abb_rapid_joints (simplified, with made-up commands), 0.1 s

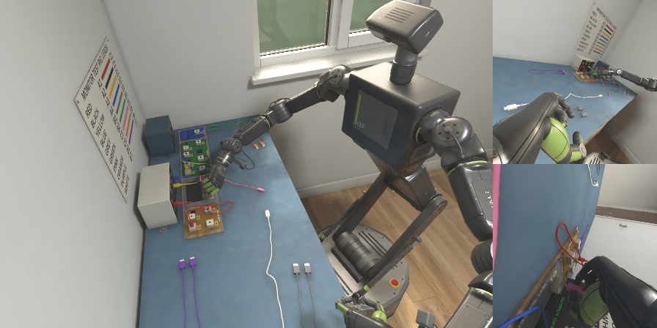R joints 35 44 -41 79 73 -23 -91, 646 -283 52, 82 -20 -53, 24 97 0, 2, tips 19 34 107, 18 57 109, 7 46 62, -11 43 56, -22 42 51. L joints 49 60 -51 52 139 -92 -32, 442 364 136, -49 -71 -50, -82 57 0, 16, tips 17 -25 106, 17 -68 108, 6 -44 74, -10 -40 66, -22 -39 60. Torso joints 428. Base. Camera 787 587 898, -28 -71 -65, -90 43 -9
T_ROB_R: MoveAbsJ [34.5,44.1,-41.1,79.3,73.4,-23.1,-91.1], v10, fine, tool0;
T_ROB_R: g_MoveTo 1.9;
T_ROB_R: Set_thumb [18.5,34.2,106.6];
T_ROB_R: Set_index [18.3,56.7,108.9];
T_ROB_R: Set_middle [6.7,45.5,62.0];
T_ROB_R: Set_ring [-10.6,43.4,55.5];
T_ROB_R: Set_little [-22.1,41.9,50.9];
T_ROB_L: MoveAbsJ [48.9,59.6,-51.2,52.1,139.1,-91.9,-31.7], v10, fine, tool0;
T_ROB_L: g_MoveTo 15.6;
T_ROB_L: Set_thumb [17.0,-25.2,106.2];
T_ROB_L: Set_index [17.1,-68.1,107.7];
T_ROB_L: Set_middle [6.3,-43.5,74.2];
T_ROB_L: Set_ring [-9.9,-40.0,66.0];
T_ROB_L: Set_little [-21.5,-39.0,59.5];
Set_torso [427.7];
Set_base [0.0,0.0,0.0];

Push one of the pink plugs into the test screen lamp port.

T_ROB_R: MoveAbsJ [32.4,44.1,-40.8,79.7,74.4,-17.7,-95.5], v100, fine, tool0;
T_ROB_R: g_MoveTo 0.0;
T_ROB_R: Set_thumb [19.3,41.7,103.3];
T_ROB_R: Set_index [19.2,49.6,104.9];
T_ROB_R: Set_middle [6.7,45.5,61.9];
T_ROB_R: Set_ring [-10.8,43.7,55.0];
T_ROB_R: Set_little [-21.3,41.0,51.8];
T_ROB_L: g_MoveTo 15.9;
T_ROB_L: Set_thumb [16.8,-24.6,106.6];
T_ROB_L: Set_index [16.6,-68.9,107.1];
T_ROB_L: Set_middle [6.3,-43.7,74.2];
T_ROB_L: Set_ring [-10.0,-40.2,65.9];
T_ROB_L: Set_little [-21.0,-39.2,59.4];
